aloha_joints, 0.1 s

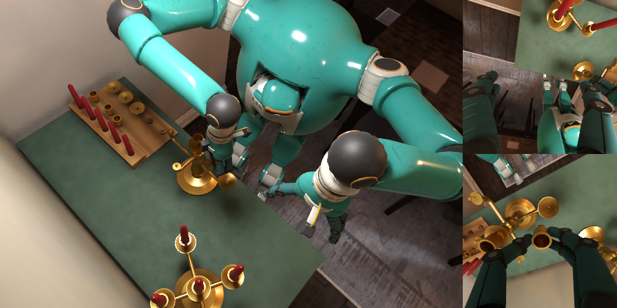R joints 117 46 -83 105 -73 84 -155, 415 -30 272, 0 -1 -100, 54 84 -1, 20, tips 0 -18 145, 12 19 146, -12 19 146. L joints 114 63 -61 84 -73 114 -37, 489 208 442, 0 0 -100, 0 -100 0, 126, tips 0 75 145, 12 -74 147, -12 -74 147. Torso joints 458. Base. Camera 746 138 1014, -44 -17 -88, -52 85 10
[1.994, 1.096, -1.061, 1.466, -1.273, 1.994, -0.652, 1.00, 0.000, 0.075, 0.145, 0.012, -0.074, 0.147, -0.012, -0.074, 0.147, 2.039, 0.806, -1.448, 1.836, -1.281, 1.459, -2.708, 0.16, 0.000, -0.018, 0.145, 0.012, 0.019, 0.146, -0.012, 0.019, 0.146, 0.458, 0.000, 0.000, 0.000]

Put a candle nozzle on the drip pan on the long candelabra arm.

[1.998, 1.096, -1.060, 1.466, -1.273, 1.995, -0.651, 1.00, 0.000, 0.075, 0.145, 0.012, -0.074, 0.147, -0.012, -0.074, 0.147, 2.010, 0.734, -1.482, 1.840, -1.338, 1.400, -2.768, 0.04, 0.000, -0.006, 0.141, 0.012, 0.009, 0.143, -0.012, 0.009, 0.143, 0.457, 0.000, 0.000, 0.000]
